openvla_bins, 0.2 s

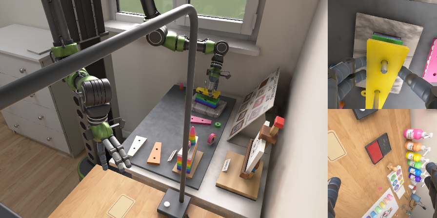R -155 176 740, 35 94 1, 58 -21 -79, 126, tips 0 -75 146, 12 74 147, -12 74 147. L 267 -96 1334, 0 78 62, -41 57 -72, 43, tips 0 31 145, 12 -29 146, -12 -29 146. Base. Camera 835, 0 -81 -59

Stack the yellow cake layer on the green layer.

128 128 128 128 128 128 255 128 128 128 128 128 128 128 128 128 127 138 136 128 128 128 58 128 128 128 128 128 128 128 128 128 128 128 128
